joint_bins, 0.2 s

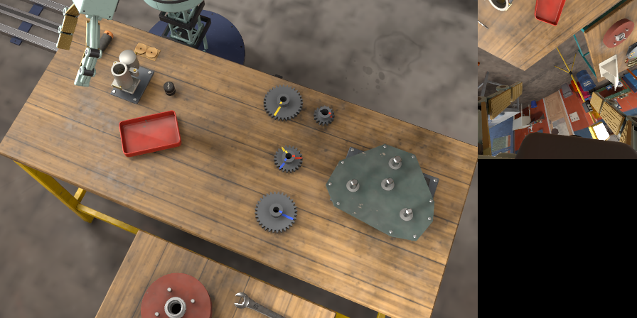R joints 72 14 137 -116 25 -6, 120 -679 402, -17 -70 -70, 74 -56 38, 176. Torso joints 258. Camera 841 -1157 1604, -18 32 -93, 92 39 -5

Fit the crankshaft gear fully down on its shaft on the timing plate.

128 128 128 128 128 128 197 128
